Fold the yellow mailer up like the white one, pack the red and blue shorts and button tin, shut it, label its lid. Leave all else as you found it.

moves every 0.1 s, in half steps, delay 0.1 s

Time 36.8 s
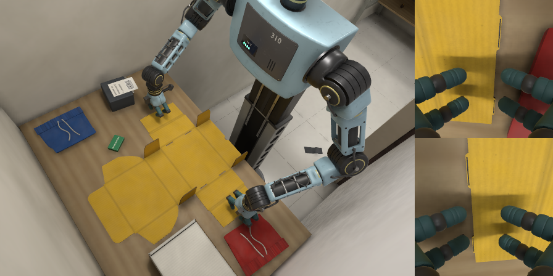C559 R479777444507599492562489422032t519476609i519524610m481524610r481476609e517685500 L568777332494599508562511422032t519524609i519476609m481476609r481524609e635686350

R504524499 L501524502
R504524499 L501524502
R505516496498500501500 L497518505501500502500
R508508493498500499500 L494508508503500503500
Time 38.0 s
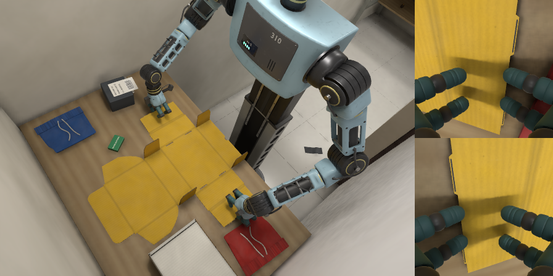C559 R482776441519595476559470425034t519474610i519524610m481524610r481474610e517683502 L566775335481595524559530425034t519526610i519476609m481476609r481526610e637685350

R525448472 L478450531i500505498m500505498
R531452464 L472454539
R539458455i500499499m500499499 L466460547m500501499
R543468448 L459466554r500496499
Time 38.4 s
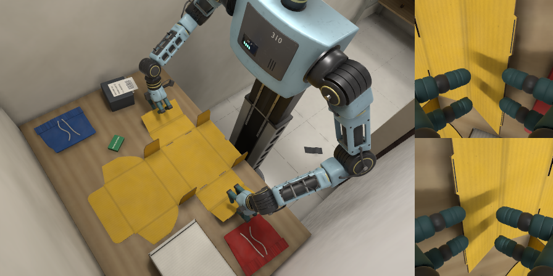C559 R485766437520594474559467426027t519476608i519519607m481519607r481476608e518682504 L563766338479594526559533426028t519524608i519480607m481480608r481524608e639683349

R546478443t500502500i500502501m500502501 L455478559t500498500r500496499
R550490442i500503501m500503501r500502500 L453490562i500499501m500499501r500498501
R548502442t500500501r500500501 L455502559t500500501i500498501m500498501
R541512448t500498501i500503501m500503501 L461512551t500502501i500497501m500497501r500501501
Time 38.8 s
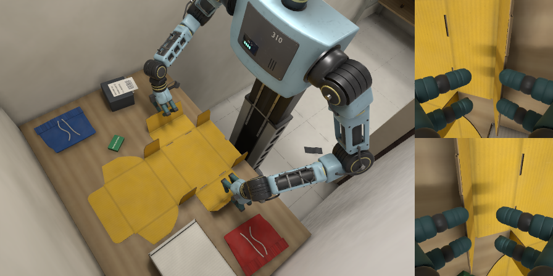C559 R492761428521594474559467426025t519480607i519521608m481521608r481480607e520684502 L555761348480594526559533426024t519520607i519480608m481480608r481520607e636686352

R528514467r500498502 L473514535r500503502
Rt500496502r500497502 Lt500504502
L496512507
R502510499 Li500499501m500499501
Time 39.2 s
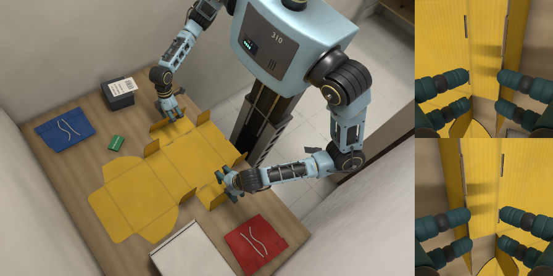C559 R496761423521594474559467426026t519480607i519522608m481522608r481480607e520685500 L552761353479594527559534426026t519520607i519478608m481478608r481520607e634687353

Ri500501501m500501501
Lr500504502
R494500508 L510500491i500499500m500499500
R484482523r500496502 L521482473e521488492
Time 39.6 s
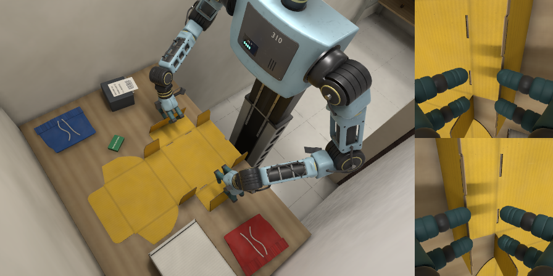C559 R496761423521594474559467426027t519480607i519523609m481523609r481480607e520685500 L552761352479594527559534426027t519520607i519477609m481477609r481520607e634687353

R465478546e494478531 L538478451e533478484
R449490567e491472534 L553490432e535470477
R440518578i500501500m500501500 L563516423t500501500i500499500m500499500e528472475
R440546580t500499500r500499501 L565546423t500501500e517480478
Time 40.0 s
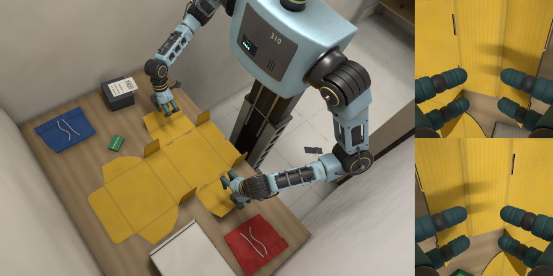C559 R488759433522594473558466426031t519477609i519523609m481523609r481476608e519681505 L559759343479594527558535427031t519524609i519476609m481476609r481523609e640683350

R452566564 L552566437e499496488
R471574538 L530576462
R493572506 L506572492
R515564481 L487564519
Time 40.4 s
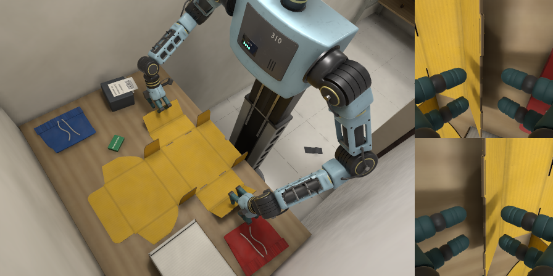C559 R482771441522594473558465427032t519476609i519524609m481524609r481476609e517683503 L565771334479594528558535427032t519524609i519476609m481476609r481523609e638684349

R531548464 L472548539
R542530452 L463530551
R544512450 L459514554
R540500451 L463502551
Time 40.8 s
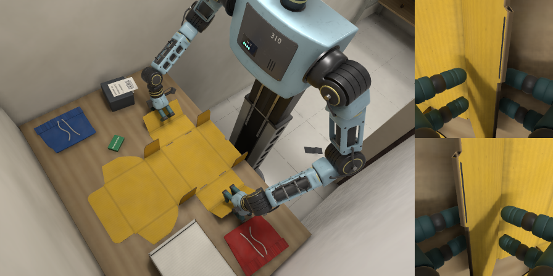C559 R488778433522594474558466426033t519476609i519524609m481524609r481476609e519687497 L560778342479594527559534427032t519524609i519476609m481476609r481523609e633688352

R532486459 L469486543
R525470470 L478468531
R524458474 L479456529500502500500r500501500
R522444475 L479442527
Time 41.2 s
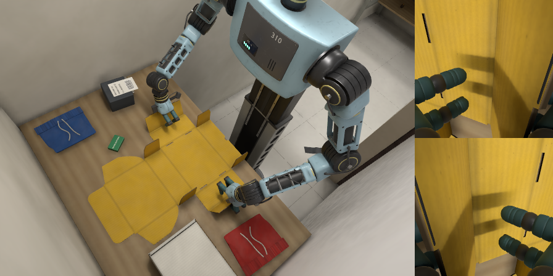C559 R493773427521594474558466426033t519475609i519524609m481524609r481475610e521687497 L555772348479594527558534426033t519525609i519476609m481476609r481525609e632688354

R526436469t500501500 L476436532e507498510
R532432461r500501499 L472434539t500499500
R540436453r500502499e517506495 L464436548r500499500
R546442445 L457442559
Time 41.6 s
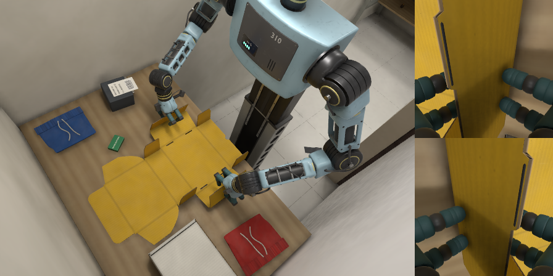C559 R497763422521594474559466426033t519475609i519524609m481524609r481475609e522686498 L551763354479594527558534426033t519525609i519476609m481476609r481525609e633688356

R530462466 L473460535
R491488513t500502500r500502499 L509488489
R458512556 L544510445t500499500
R440522578 L563522423t500499500
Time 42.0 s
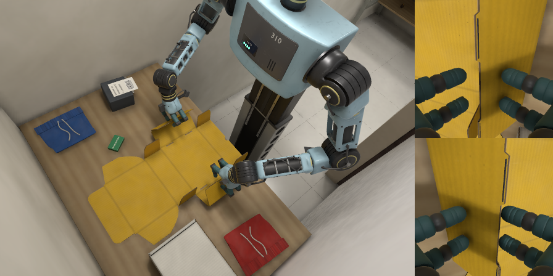C559 R498759421521594474559466426032t519476609i519524609m481524609r481476609e522686499 L550759354479594527558534426032t519524609i519476609m481476609r481525609e634688355

R444500573 L558502429r500499500
R456460557r500500501 L546462443e539470476
R473432535498500501500t500502499i500498499m500498499r500502500 L528432467t500498499i500502499m500502499r500498499
R489430514498500499500t500504498i500495498m500495498r500504498e497478526 L511428488502500501500t500496498i500506498m500506498r500494498
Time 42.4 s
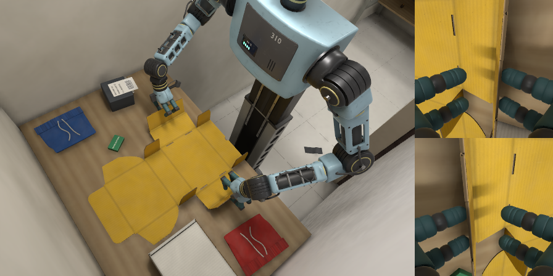C559 R489753432521594473558465427030t519478609i519524609m481524609r481477609e519681506 L558753344479594527558534426031t519523609i519476609m481476609r481523609e640683350

R504440499497500497500t500503500i500496500m500496500r500504500 L499440504503500503500t500493496i500511494m500511494r500489494
R510448491497500497500t500503499i500495498m500495498r500505498 L493448510505500503500t500499500i500502500m500502500r500498500
R509458489497500497500t500501501i500499501m500499501r500501501 L493460510505500503500t500496499i500506498m500506498r500494498
R507474494t500503499i500496499m500496499r500503499 L496474507t500501502i500497503m500497503r500503503
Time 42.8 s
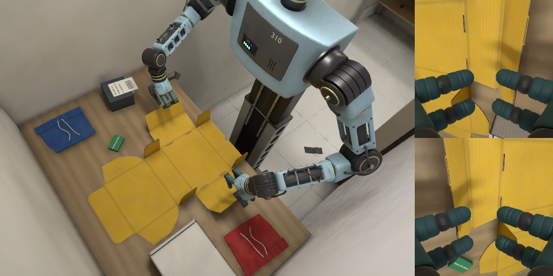C559 R490745431523593471558463427023t519481608i519519608m481519608r481481608e519679508 L558745345478593529558537427021t519519607i519482606m481482606r481517607e642681349

Rt500500501i500500501m500500501r500499501 Li500498503m500498503
Rr500499501
hold
Rt500499500i500501501m500501501
hold
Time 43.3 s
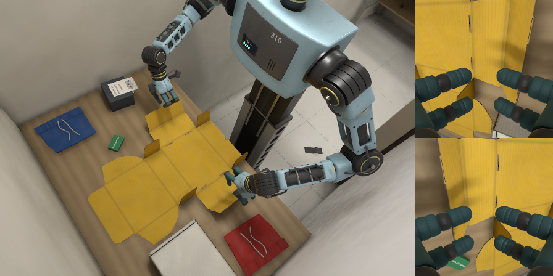C559 R490744430524593471558463427023t519480609i519519609m481519609r481480609e519678509 L557744345477593530557538427023t519520609i519480609m481480609r481519609e643681349

hold
hold
L502500501
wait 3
R488520516497500497500 L516522483503500503500
R476540532494500495500 L531544464506500505500
R465556546492500494500 L543562448508500506500
